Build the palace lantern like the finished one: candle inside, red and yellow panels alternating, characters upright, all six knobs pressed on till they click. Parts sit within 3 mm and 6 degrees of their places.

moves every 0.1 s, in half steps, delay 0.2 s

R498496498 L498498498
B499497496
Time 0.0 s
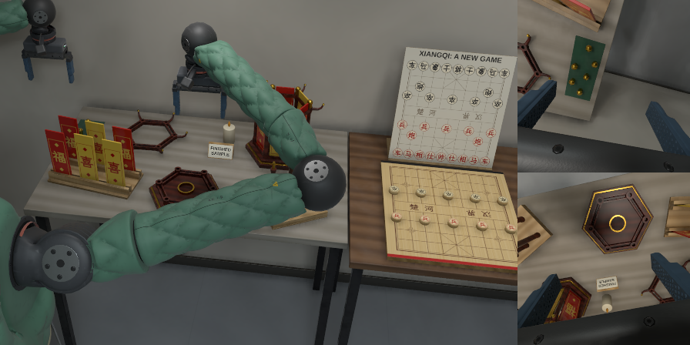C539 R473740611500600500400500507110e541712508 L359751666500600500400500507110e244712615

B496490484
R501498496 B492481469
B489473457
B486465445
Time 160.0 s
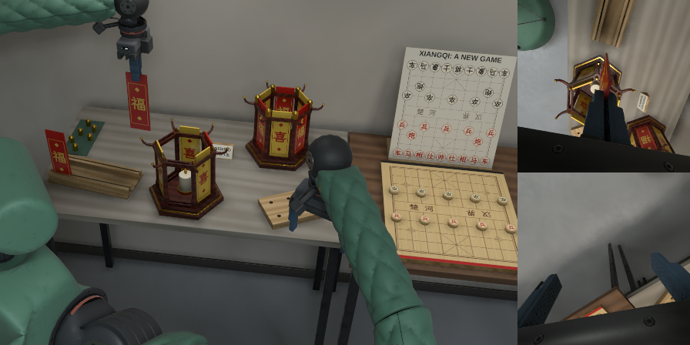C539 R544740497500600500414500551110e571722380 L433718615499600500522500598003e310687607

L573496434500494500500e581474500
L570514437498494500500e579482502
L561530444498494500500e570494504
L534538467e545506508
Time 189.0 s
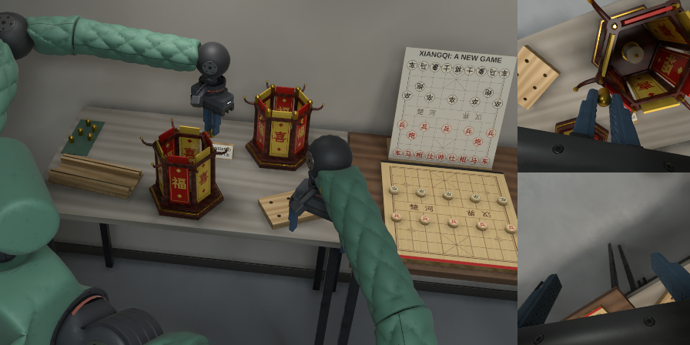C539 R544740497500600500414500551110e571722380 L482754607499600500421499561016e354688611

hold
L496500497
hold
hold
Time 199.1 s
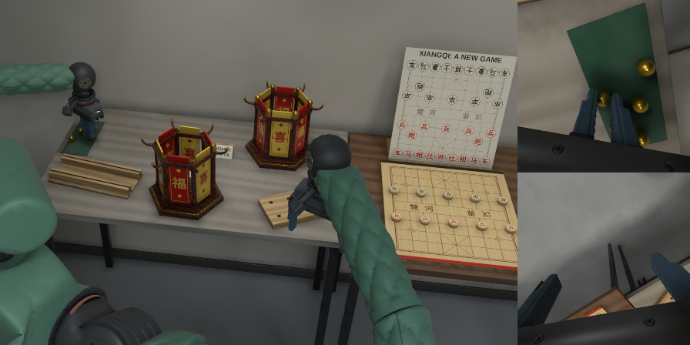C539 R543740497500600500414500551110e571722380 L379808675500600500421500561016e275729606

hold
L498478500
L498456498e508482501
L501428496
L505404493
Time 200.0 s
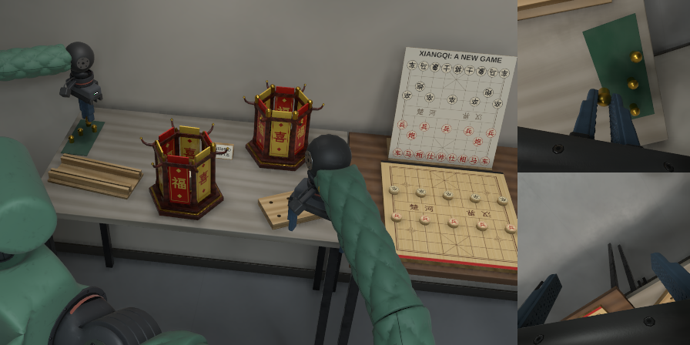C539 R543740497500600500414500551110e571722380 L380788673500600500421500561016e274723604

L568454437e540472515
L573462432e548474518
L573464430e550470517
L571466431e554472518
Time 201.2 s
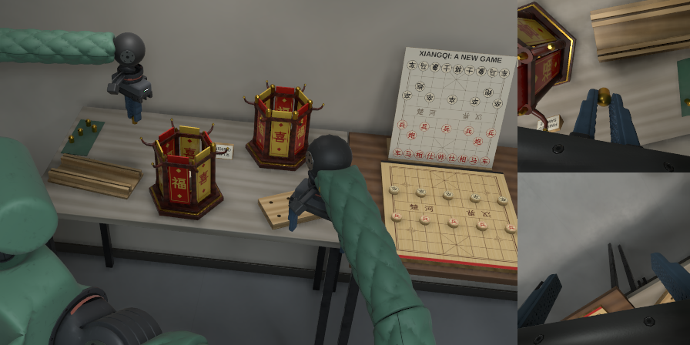C539 R544740497500600500414500551110e571722380 L426759631500600500421500561016e301701610

L571466429e579468504
L571464431e581468502
L571464431e583468500
L571468433e584472498
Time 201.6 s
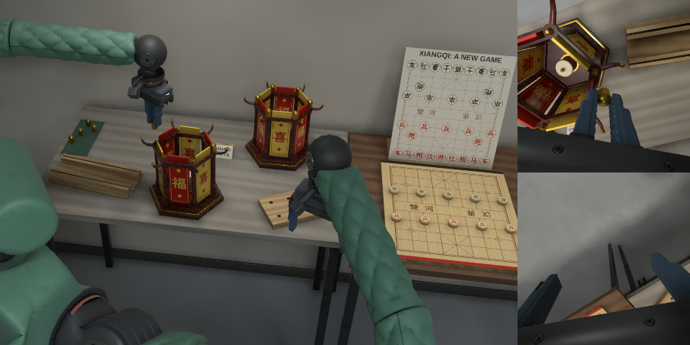C539 R544740497500600500414500551110e571722380 L443753616500600500421500561016e316693611

L571474433e586474497
L571486433e588480497
L559522441e579498502
L542556457e565516509
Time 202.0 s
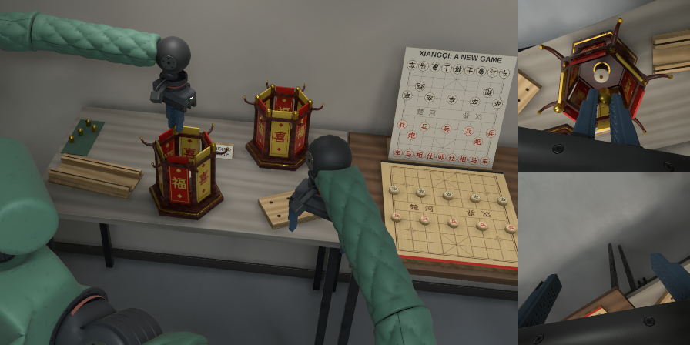C539 R544740497500600500414500551110e571722380 L459746601500600500421500561016e333685610

L522558478e542524514
L505542493e523520510
L496524499
L496506499
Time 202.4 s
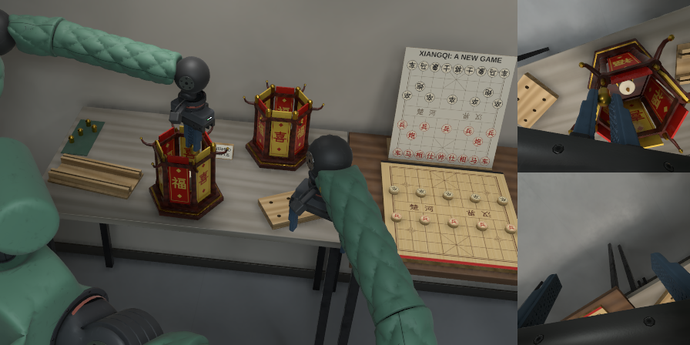C539 R544740497500600500414500551110e571722380 L470755592500600500421500561016e345685610

hold
hold
hold
hold
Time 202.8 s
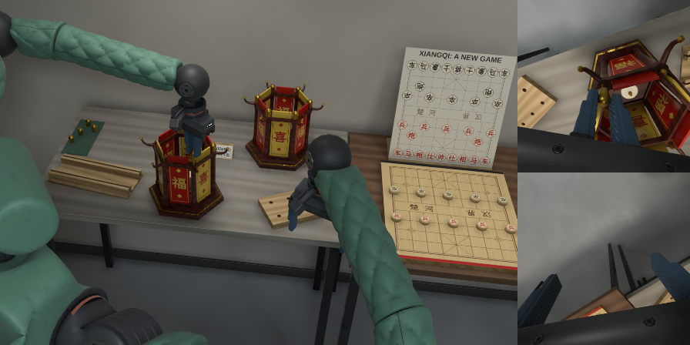C539 R544740497500600500414500551110e571722380 L470758591500600500421500561016e345687611

hold
hold
L494496499
hold
hold
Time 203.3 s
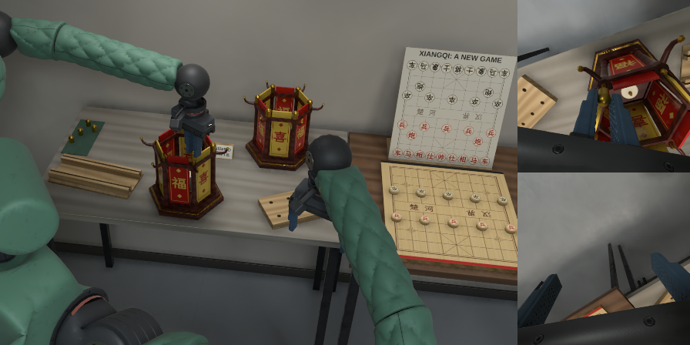C539 R544740497500600500414500551110e571722380 L470758592500600500421500561016e345687611

L496498499
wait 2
L498500498
L496504497
L496510497
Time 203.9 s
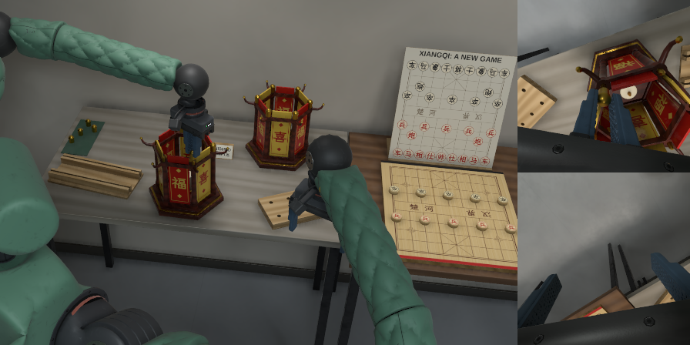C539 R544740497500600500414500551110e571722380 L469758592500600500421500561016e345687611

L496514499
hold
L498502500
hold
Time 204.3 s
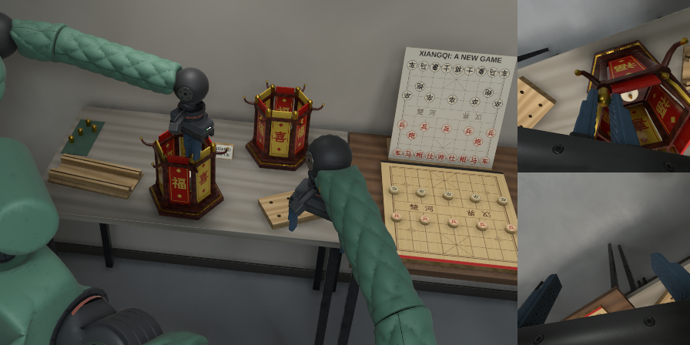C539 R544740497500600500414500551110e571722380 L469761591500600500421500561016e345688612

hold
L496496499500500500510
L496496499500500500508
hold
hold
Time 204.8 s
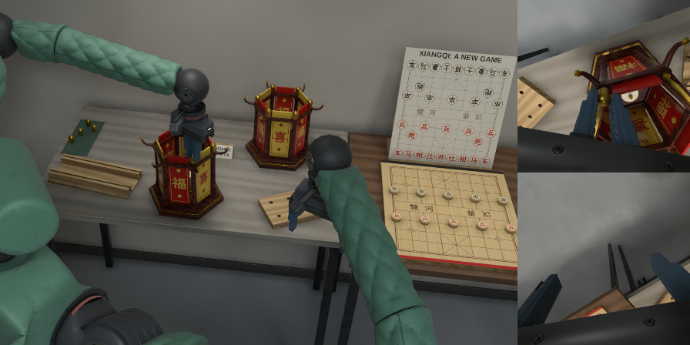C539 R544740497500600500414500551110e571722380 L469761591500600500421500561016e345688612

hold
L494488501
L491480503500500500476
L493482503
hold
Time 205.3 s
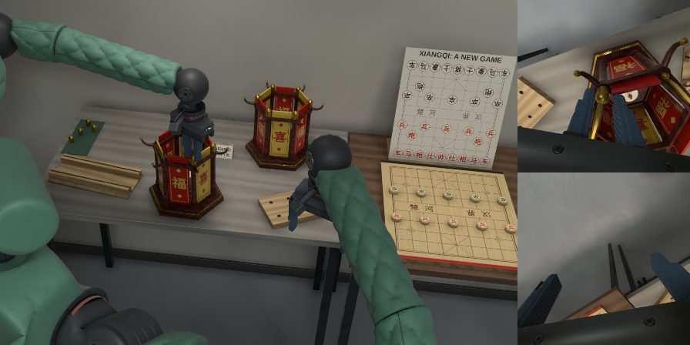C539 R544740497500600500414500551110e571722380 L469761592500600500421500561024e345688612

hold
L498500500
L498508500
L496518497
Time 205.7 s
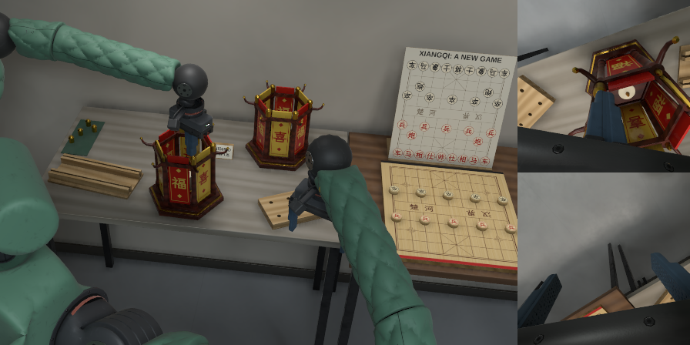C539 R544740497500600500414500551110e571722380 L468759592500600500421500561000e344688612

L496524497
L496532499e515514507
L498532502
hold
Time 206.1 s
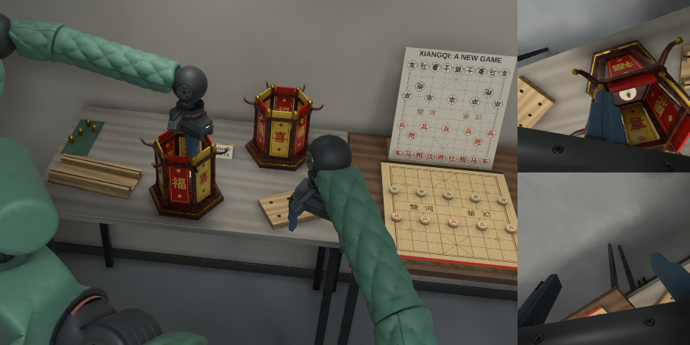C539 R543740497500600500414500551110e571722380 L468760592500600500421500561000e344689612

L496532501
hold
L494528501
L494512499
